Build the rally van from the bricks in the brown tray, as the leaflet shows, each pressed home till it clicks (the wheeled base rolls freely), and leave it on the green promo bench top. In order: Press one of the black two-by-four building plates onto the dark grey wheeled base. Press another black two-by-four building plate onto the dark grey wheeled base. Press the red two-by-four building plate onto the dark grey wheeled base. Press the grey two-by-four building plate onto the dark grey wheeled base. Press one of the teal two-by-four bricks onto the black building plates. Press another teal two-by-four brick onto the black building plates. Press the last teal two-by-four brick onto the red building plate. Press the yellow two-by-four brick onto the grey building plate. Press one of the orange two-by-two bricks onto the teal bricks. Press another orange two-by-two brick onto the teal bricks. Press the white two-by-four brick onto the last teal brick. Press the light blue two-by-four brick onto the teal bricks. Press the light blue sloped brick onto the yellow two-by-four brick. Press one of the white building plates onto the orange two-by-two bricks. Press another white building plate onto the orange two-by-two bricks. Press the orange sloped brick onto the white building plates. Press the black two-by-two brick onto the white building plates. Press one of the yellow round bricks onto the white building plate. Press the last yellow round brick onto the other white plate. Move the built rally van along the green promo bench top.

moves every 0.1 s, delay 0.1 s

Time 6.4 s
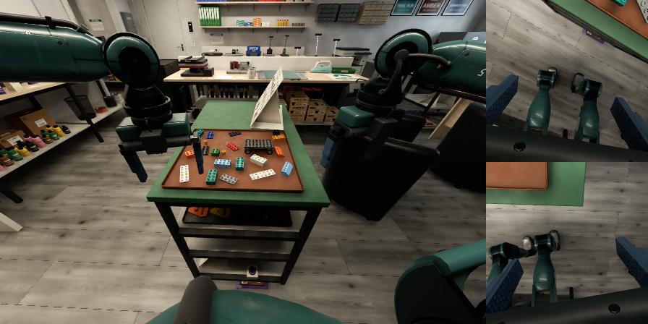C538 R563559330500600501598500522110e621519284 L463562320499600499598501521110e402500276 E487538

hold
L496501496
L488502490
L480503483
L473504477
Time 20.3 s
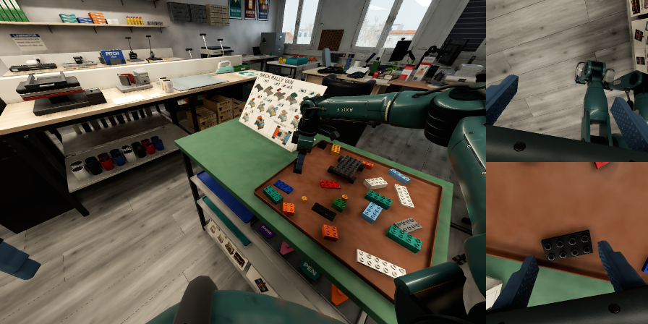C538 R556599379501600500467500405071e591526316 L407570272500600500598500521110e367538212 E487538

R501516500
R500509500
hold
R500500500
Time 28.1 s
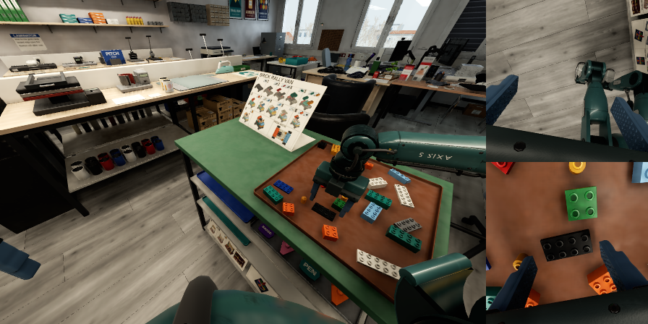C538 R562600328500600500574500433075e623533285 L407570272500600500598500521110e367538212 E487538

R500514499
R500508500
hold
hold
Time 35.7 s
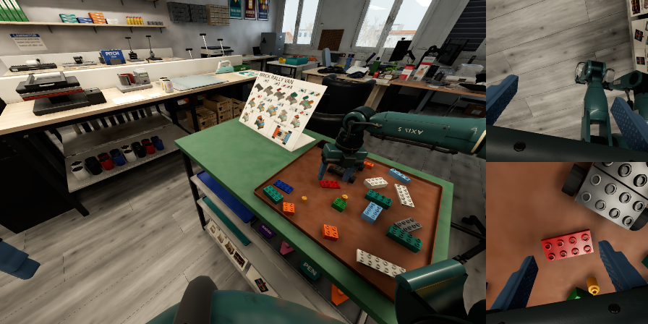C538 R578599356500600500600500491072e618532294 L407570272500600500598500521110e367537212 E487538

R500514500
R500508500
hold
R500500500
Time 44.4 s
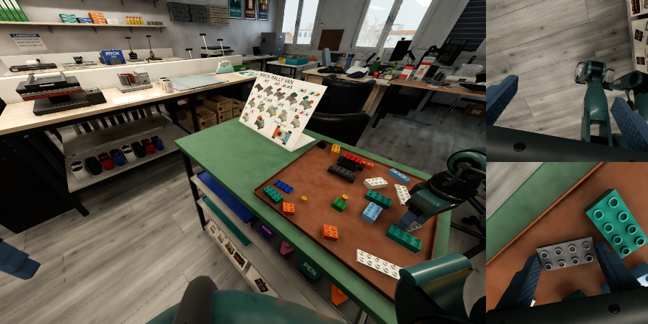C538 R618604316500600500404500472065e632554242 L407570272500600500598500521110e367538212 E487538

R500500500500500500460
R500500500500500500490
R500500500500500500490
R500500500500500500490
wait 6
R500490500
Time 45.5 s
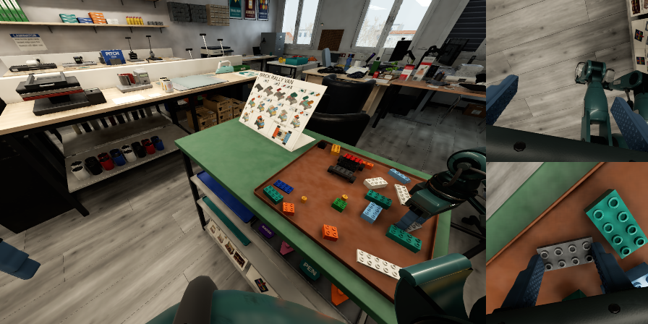C538 R618604316500600500404500472056e632554242 L407570272500600500598500521110e367538212 E487538

R499480502500501500500e500501505
R494473512500507500500e501497518
R488472524500515500500
R482480538499523499500
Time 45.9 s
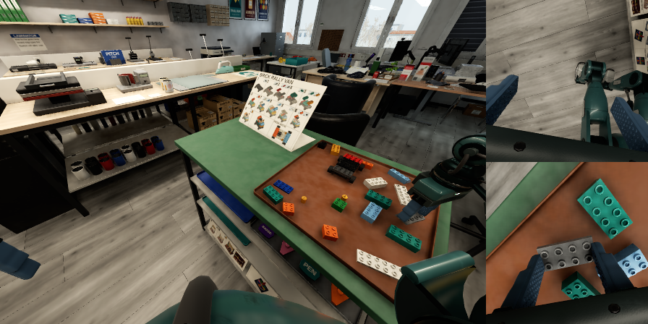C538 R616595320500600500402500479056e632554245 L407570272500600500598500521110e367538212 E487538

R477490547499529499500
R475495551500532499500
R475495552501533500500
R475495553501533500500
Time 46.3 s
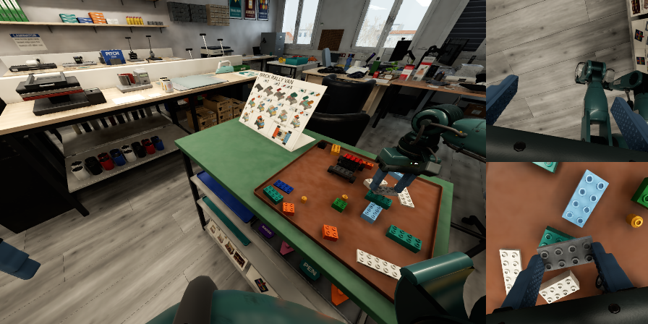C538 R606590340500600499402501522056e631542266 L407570272500600500598500521110e367538212 E487538

R475495552501533499500e477475550
R477495549501531499500e474477545
R480497543501527499500
R487505528501517500500
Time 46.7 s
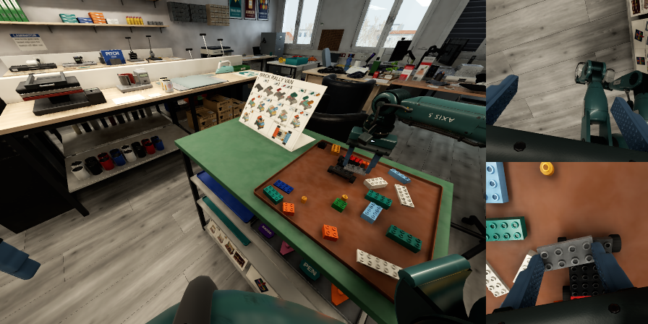C538 R595588361500600499423501564056e622531288 L407570272500600500598500521110e367537212 E487538

R494512514501509500500
R499509504
R500503501
hold
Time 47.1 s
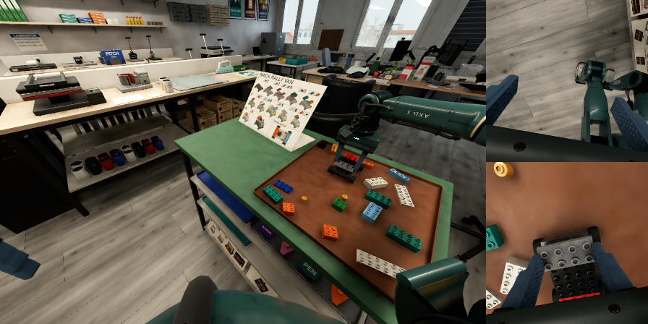C538 R592591367500600500431500573056e616529296 L407570272500600500598500521110e367538212 E487538

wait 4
R501500499
hold
R500500500
hold
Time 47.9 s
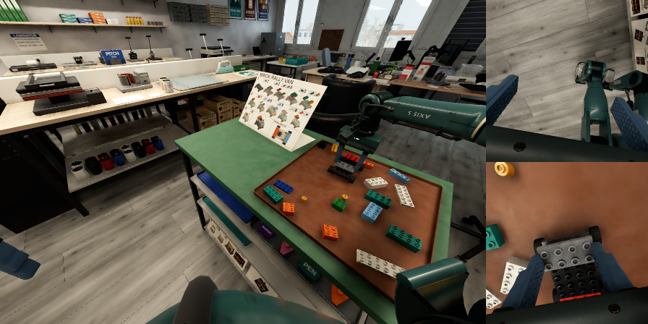C538 R593591367500600500431500573056e616530296 L407570272500600500598500521110e367538212 E487538

hold
R501503500
R502506501500499501500
R502507501
R501506501
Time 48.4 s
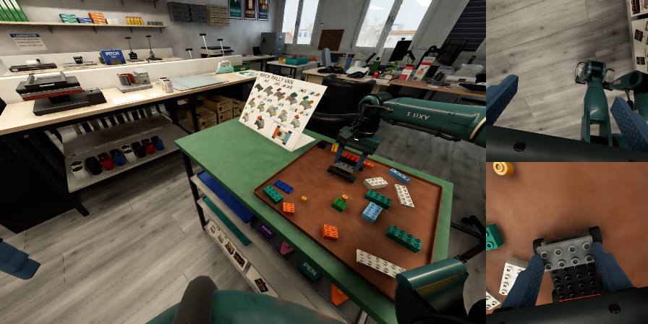C538 R593592367500600500431500572056e616530296 L407570272500600500598500521110e367538212 E487538

R500505500
R500505500
R500508500
R500511500
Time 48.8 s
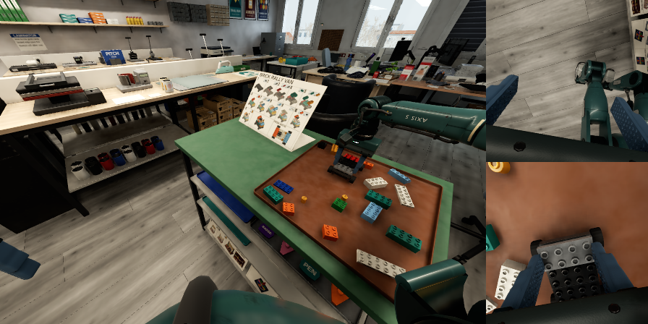C538 R593595367499600500431500572056e616531296 L407570272500600500598500521110e367538212 E487538

R500515499
R501519500498500500500
R501517500
hold
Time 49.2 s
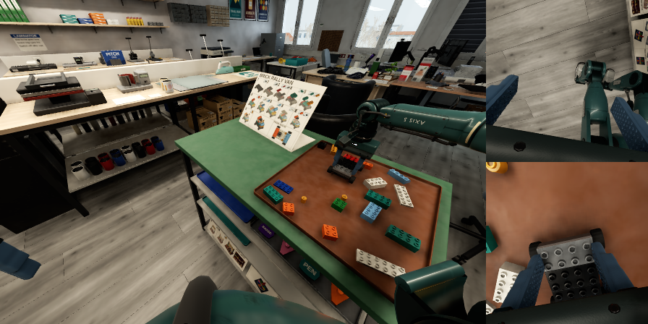C538 R593596368499600500431500572057e616531297 L408570272500600501598500521110e367538213 E487538

hold
hold
hold
R501509500500500500500
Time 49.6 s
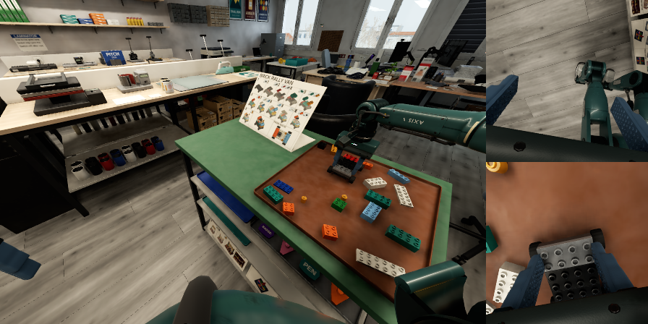C538 R593596368499600500431500572056e616531297 L408570272500600501598500521110e367538213 E487538

R501502500500500500510
R500501500500500500509
R499501500
hold
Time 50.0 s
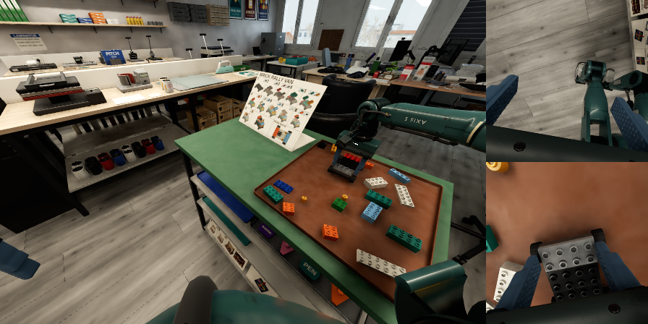C538 R593596367500600500431500572065e616531296 L407570272500600500598500521110e367537212 E487538

R500499500
R500491500
R497483499500498500474
R483483495500490500500
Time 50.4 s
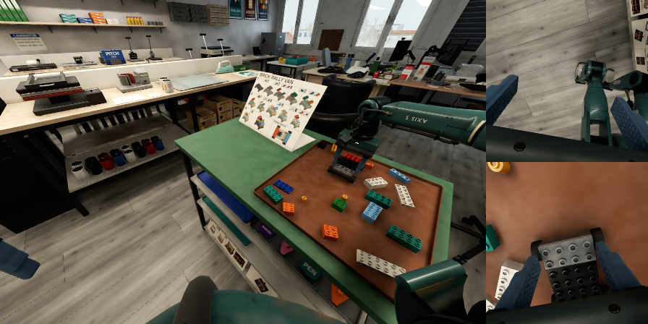C538 R593594367499600500431500572061e616531296 L407570272500600500598500521110e367537212 E487538

R467489489500481500500e498492501
R454497484500474500500
R448502481500470500500
R446505481500468500500
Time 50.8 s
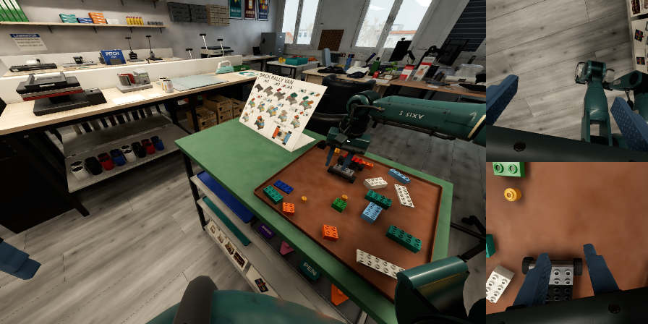C538 R578590362500600500412500547039e616529296 L407570272500600500598500521110e367538212 E487538

R447505482499469501500
R447505481499469501500e484495516
R447505481500469500500e480492518
R446505481500469500500
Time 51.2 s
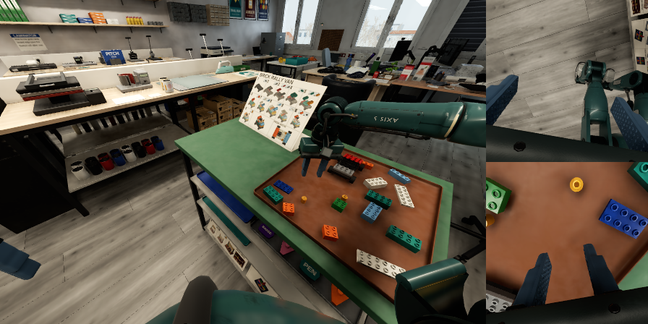C538 R555592353500600500400500502039e611527302 L407570272500600500598500521110e367538212 E487538

R447505481499469501500
R451504483499471501500
R457504485500475501500
R467503488500481500500
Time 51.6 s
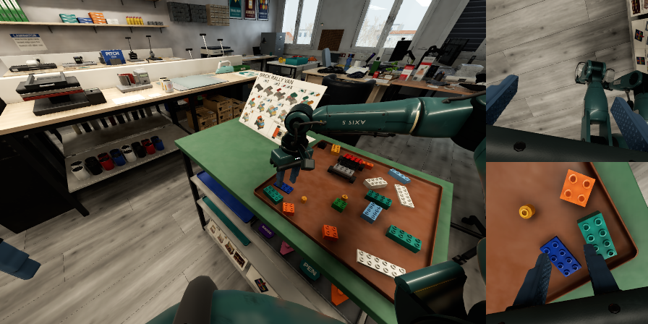C538 R533594346500600500409500458039e600525311 L407570272500600500598500521110e367538212 E487538

R477502492500487500500
R489501496500493501500
R497501499
hold
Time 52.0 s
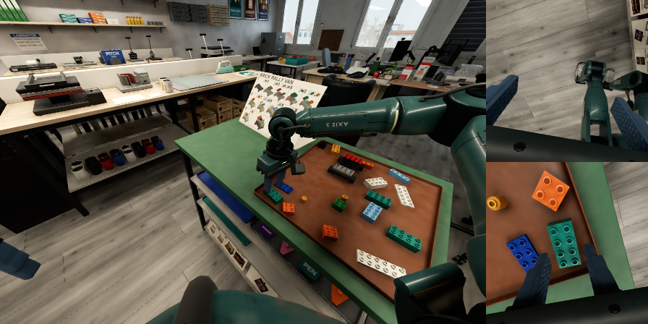C538 R524595343500600500417500444039e593525315 L407570272500600500598500521110e367538212 E487538

hold
R501505500500500500500e499498500
R502511500
R502516500500499500500
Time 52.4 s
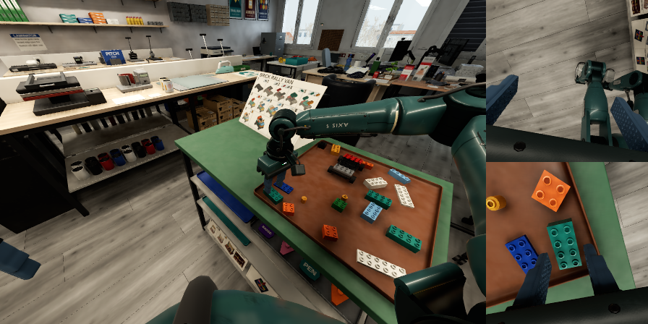C538 R525597343500600500417500444039e593525315 L407570272500600500598500521110e367538212 E487538

R501518500
R501516501
R500511500
R500506500
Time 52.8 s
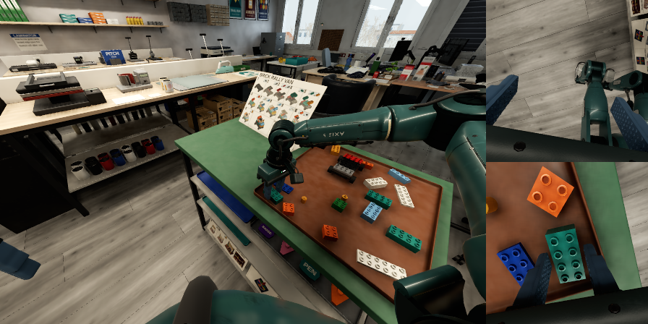C538 R525603343500600500418500443039e592528316 L407570272500600500598500521110e367538212 E487538

R500502500
hold
R500500500500500500460
hold
hold
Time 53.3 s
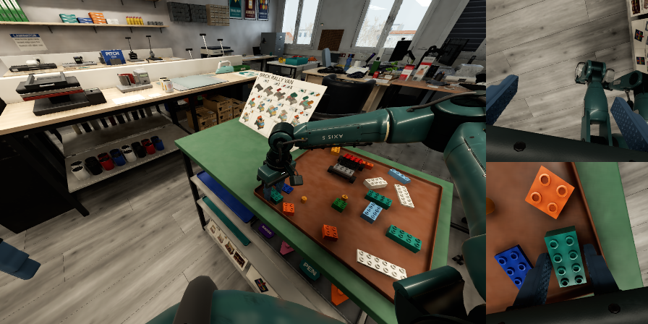C538 R525604343500600500418500443035e592528316 L407570272500600500598500521110e367538212 E487538

hold
hold
hold
R500491500
R502482501500502500500
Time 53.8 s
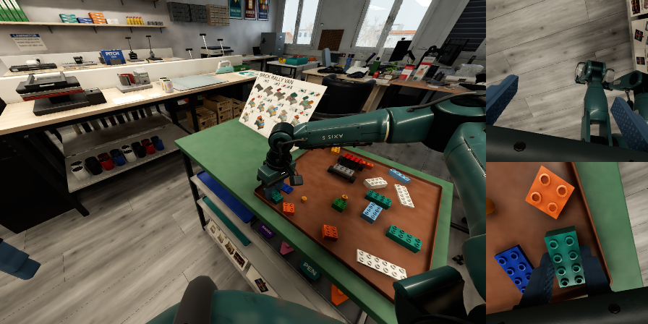C538 R525604343500600500418500443030e592528316 L407570272500600500598500521110e367538212 E487538

R515479508500509500500
R531482515500517500500
R543486520500523500500
R549491523500526499500
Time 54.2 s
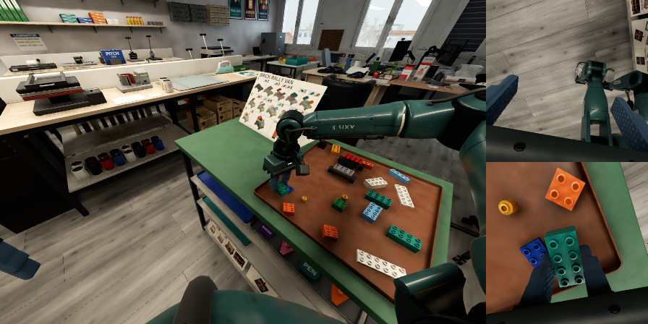C538 R532596346499600500411500454030e598526312 L407570272500600500598500521110e367538212 E487538

R551493524500528499500e521499483
R551493525500528499500
R551492525500528500500
R551493524500528499500
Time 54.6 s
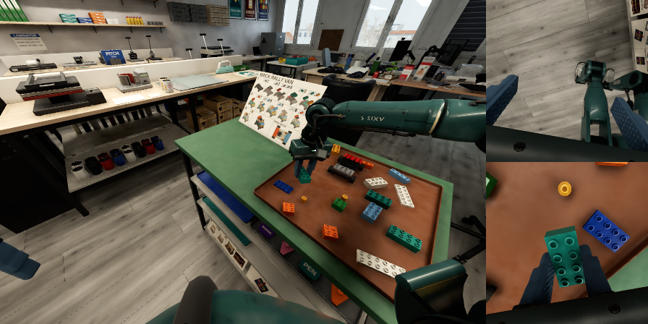C538 R553592356500600500400500494030e607526305 L407570272500600500598500521110e367538212 E487538

R551492524501528499500
R551492525501528499500
R552492525500528499500e502499497
R551493524500527499500e498499502
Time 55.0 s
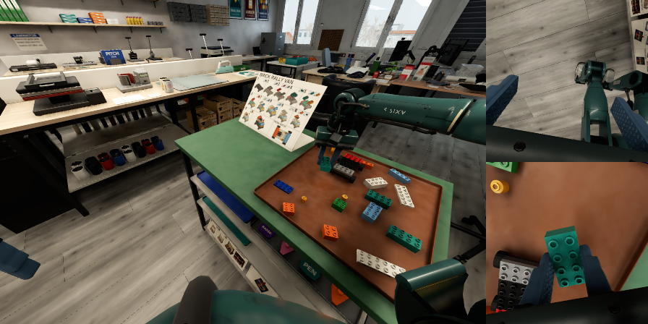C538 R576589367500600500406500535030e611528301 L407570272500600500598500521110e367538212 E487538

R546493523501525499500e495499505
R541495520501522499500e493499507
R527503513500515499500
R512511506500507499500
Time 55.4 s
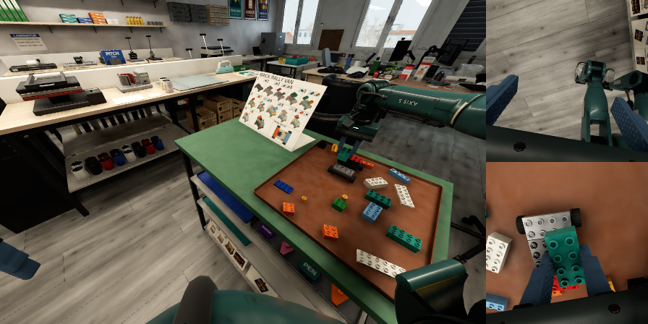C538 R596586377500600500426500568030e610527303 L407570272500600500598500521110e367538212 E487538

R503509502
R501503501
hold
hold
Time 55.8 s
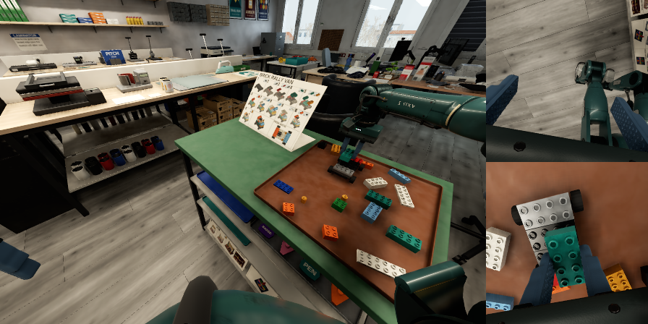C538 R599589378500600500431500572030e609529304 L407570272500600500598500521110e367538212 E487538

R499500500
hold
R499500500
R499500500
R499500500
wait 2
R500504500500500501500
R500508500
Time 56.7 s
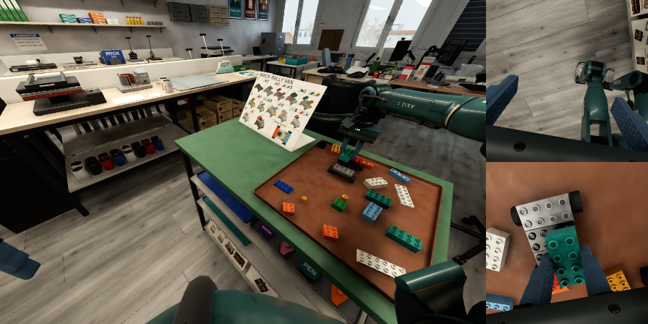C538 R599590378500600500431500572030e609529304 L407570272500600500598500521110e367538212 E487538

R500509500500500501500
R499507500
R500505500
R500505500
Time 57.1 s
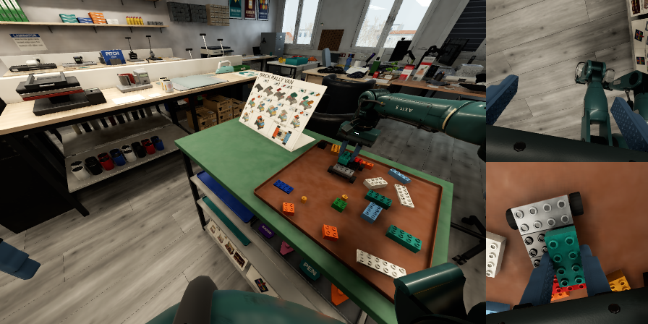C538 R599593378499600500431499572030e609530304 L407570272500600500598500521110e367538212 E487538

R500508500
R500511500
R500517500499500500500
R501521500
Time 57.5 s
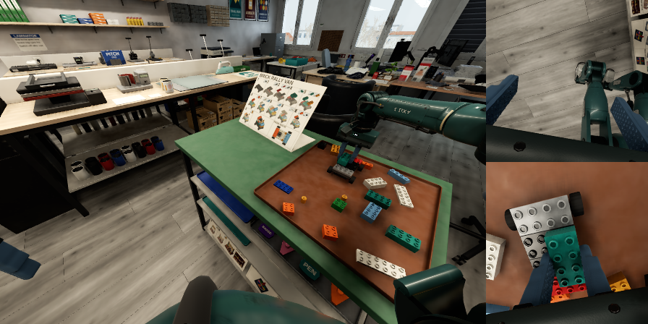C538 R599594379499600500431500572030e609531305 L408570272500600501598500521110e367538213 E487538

R501520501
hold
hold
hold
